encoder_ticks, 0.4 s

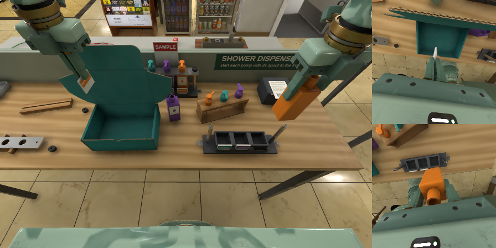R joints 105 60 -81 120 146 -127 -79, 409 -269 1093, 2 0 -100, 8 -100 0, 47. L joints 99 51 -74 102 146 -136 -83, 478 271 1097, 0 0 -100, -9 -100 0, 3. Torso joints 326. Base. Head 0 55. Camera 143 -1 1351, 57 0 -82, 0 -100 0
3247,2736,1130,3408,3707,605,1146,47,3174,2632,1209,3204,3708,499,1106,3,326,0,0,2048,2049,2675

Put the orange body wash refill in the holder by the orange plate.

3249,2735,1130,3408,3709,604,1147,37,3173,2632,1209,3204,3708,499,1106,0,326,-16,-88,2046,2049,2674
